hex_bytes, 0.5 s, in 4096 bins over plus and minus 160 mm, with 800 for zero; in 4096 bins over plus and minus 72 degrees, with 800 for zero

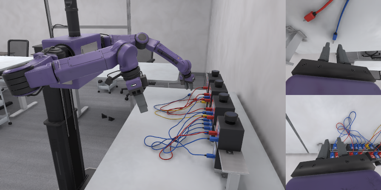R -3 334 724, 30 95 1, -4 0 100, 26. L 335 532 1479, 30 88 36, -78 1 62, 26. Base. Camera 1446, -1 37 93, 100 1 0

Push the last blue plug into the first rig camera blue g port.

800800800800800800B9D9048119B37FE80480FB9D800800800
